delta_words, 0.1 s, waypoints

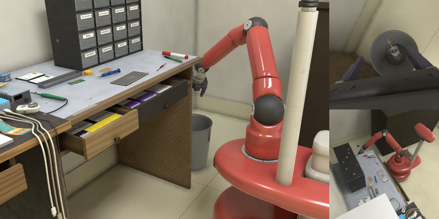R 137 657 1716, -18 86 48, 98 11 17, 100. Camera 1099, -1 40 92, 100 2 0

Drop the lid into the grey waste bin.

R up 86 near 17 cw 2 tipleft 1 close 3
